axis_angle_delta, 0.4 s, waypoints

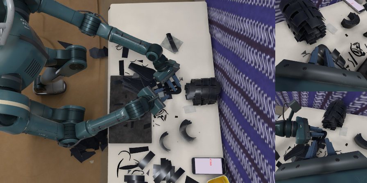R 597 -82 99, 57 48 -66, 61 -79 -5, 28. L 663 -22 17, 49 -51 -71, -73 -68 -2, 20. Camera 507 -448 1279, -2 31 -95, 100 -2 -2

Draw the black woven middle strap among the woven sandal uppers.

right position: 0.0 0.0 0.0
left position: 0.9 -0.2 0.0; rotation: 0.04 0.02 -1.00 11.2
